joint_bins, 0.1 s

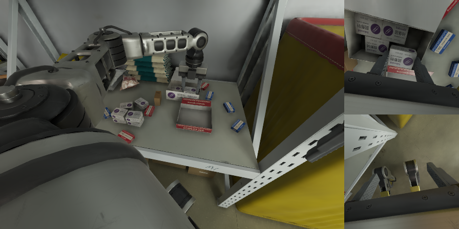R joints 110 33 -83 117 -67 98 -94, 330 -87 728, 0 0 -100, 0 -100 0, 110. L joints 86 57 -87 80 88 -89 56, 502 365 572, 0 0 -100, 54 -84 0, 55. Torso joints 46. Base. Head 47 46. Camera 95 59 920, 48 51 -72, 73 -69 0

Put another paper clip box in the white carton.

128 128 128 128 128 128 128 255 126 130 128 128 127 130 127 120 128 128 128 128 128 128
